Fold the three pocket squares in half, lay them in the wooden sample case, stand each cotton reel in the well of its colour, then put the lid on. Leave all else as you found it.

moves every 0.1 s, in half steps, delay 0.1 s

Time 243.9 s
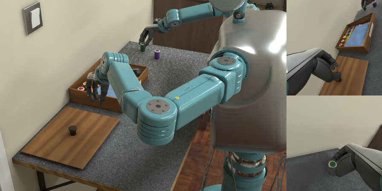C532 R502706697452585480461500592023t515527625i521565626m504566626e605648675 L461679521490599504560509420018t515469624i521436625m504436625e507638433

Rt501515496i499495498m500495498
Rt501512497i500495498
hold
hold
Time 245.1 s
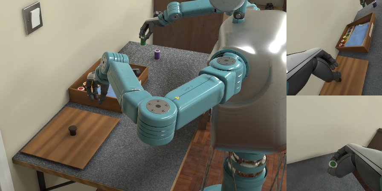C532 R502694697452585480461500592021t515529625i522565625m503566626e607645675 L461679521490599504560509420018t515469624i521436625m504436625e507638433

R484454466
R475460454
R473468448502500499500
R472484447
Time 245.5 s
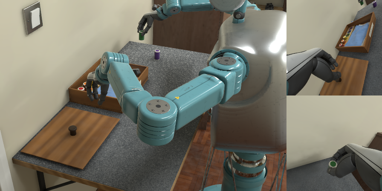C532 R498686689452585480461500592021t515529625i522565625m503566626e604644675 L461679521490599504560509420018t515469624i521436625m504436625e507638433

R470492447
R468498446e462500498
R467500444
R465500441
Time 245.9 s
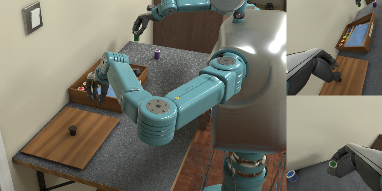C532 R492684678452586480461499592021t515529625i522565625m503566626e596645675 L461679521490599504560509420018t515469624i521436625m504436625e507638433

R464500437502500499500
R463500435t499510498i499495499
R462498433
R460500432
